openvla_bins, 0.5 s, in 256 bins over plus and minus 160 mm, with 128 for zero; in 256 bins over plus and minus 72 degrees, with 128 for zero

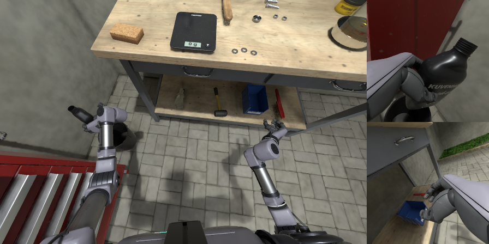R 468 -2 660, 6 -61 79, 100 6 -2, 30, tips 15 24 124, 22 69 125, 5 69 125, -13 70 122, -33 71 110. L -549 -6 723, -73 -22 64, 53 -78 34, 50, tips 14 -13 125, 23 -77 126, 5 -78 125, -14 -78 122, -33 -72 110. Base. Camera 1234, 0 -36 -93

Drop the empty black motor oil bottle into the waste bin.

128 128 128 128 128 128 80 128 128 128 128 128 128 128 128 128 128 128 128 128 128 128 125 167 207 133 126 127 93 128 128 128 128 128 128 128 128 128 128 128 128 128 128 128 128 128 128
